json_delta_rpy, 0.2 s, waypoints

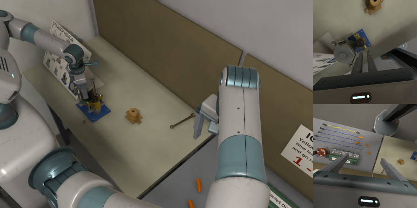R 423 -429 537, 0 0 -100, 0 100 0, 128. L 440 316 180, 0 0 -100, -45 -89 0, 15. Base. Camera 11 -585 1202, 47 45 -76, 69 -72 1

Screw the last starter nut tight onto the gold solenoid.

{"right": {"position": {"x": 0.5, "y": 0.0, "z": -0.2}}, "left": {"position": {"x": -0.7, "y": 0.4, "z": 9.2}, "rotation": {"roll": 0.0, "pitch": 0.1, "yaw": 13.0}}, "base": {"forward": 0.0, "left": -0.1, "turn_left": 0.0}}
